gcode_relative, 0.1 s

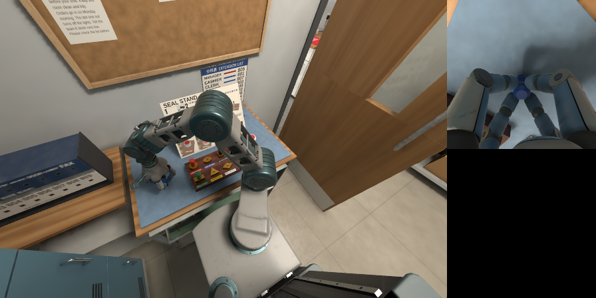R 407 245 55, 0 0 -100, 99 -11 0, 20, tips 0 -20 156, 20 0 157, 0 19 156, -19 0 157. Base. Head -26 52. Camera 7 130 694, 55 -27 -79, -44 -90 0

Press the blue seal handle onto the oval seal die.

G91 G1 X-1.8 Y-3.6 Z15.0 A0.0 B0.0 C0.0 S5.4
M100 (index) 0.4 0.0 1.0
